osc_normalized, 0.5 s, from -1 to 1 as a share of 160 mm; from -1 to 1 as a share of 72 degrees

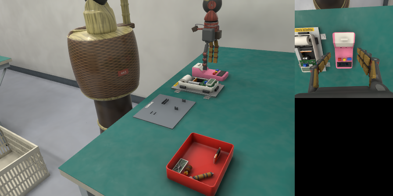R 471 345 66, -1 0 -100, -35 94 0, 96. Base. Camera 1178 -500 482, -74 48 -48, 58 81 -9

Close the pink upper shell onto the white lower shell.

[-0.004, 0.004, -0.223, -0.002, 0.002, -0.028, -0.45, 0.000, 0.000, 0.000]
